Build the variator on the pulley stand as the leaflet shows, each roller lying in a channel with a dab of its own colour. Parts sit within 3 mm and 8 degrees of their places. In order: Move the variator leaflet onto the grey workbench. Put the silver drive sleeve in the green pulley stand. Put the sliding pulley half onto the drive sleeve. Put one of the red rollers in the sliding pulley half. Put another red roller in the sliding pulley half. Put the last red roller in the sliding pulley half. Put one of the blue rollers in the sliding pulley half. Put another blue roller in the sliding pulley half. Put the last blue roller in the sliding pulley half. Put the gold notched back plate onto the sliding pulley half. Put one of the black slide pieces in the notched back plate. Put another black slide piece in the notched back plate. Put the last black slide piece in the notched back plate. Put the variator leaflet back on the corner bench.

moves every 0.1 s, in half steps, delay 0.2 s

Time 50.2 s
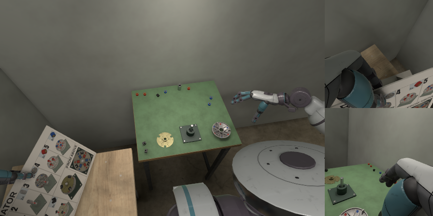C554 R610712396452586485430472566119t521486652i530630654m506630654e734693309 L369689303553579532585450484001t522454653i529432655m505433654e427642185

Lt500504500i500495500m500495500
Lt500508500i500489500m500489500
Lt500511500i500488500m500487500
Lt500512500i500488500m500487500
Lt500512500i500489500m500489501
Lt500507500
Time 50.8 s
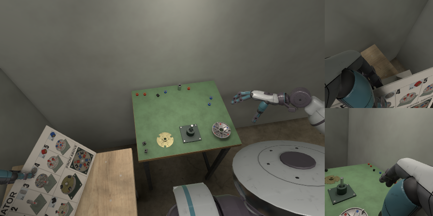C554 R610712396452586485430472566119t521486652i530630654m506630654e734693309 L369689303553579532585450484018t522461653i529423655m505423654e427642185

hold
hold
hold
hold
